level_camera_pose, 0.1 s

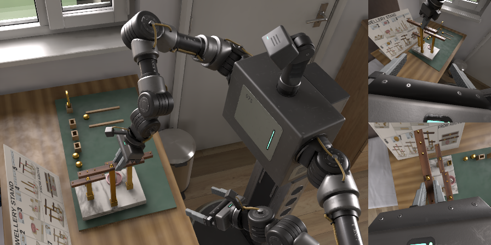R -107 1212 835, -40 91 -15, -36 -1 93, 19. L 160 1146 670, -69 46 56, 67 13 73, 110. Base. Camera 1503, 7 76 65, 100 -9 0
R473803459460591485464499593019 L540786418431546556567513573110 B500500500

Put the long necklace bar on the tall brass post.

R473803459460590485464499593032
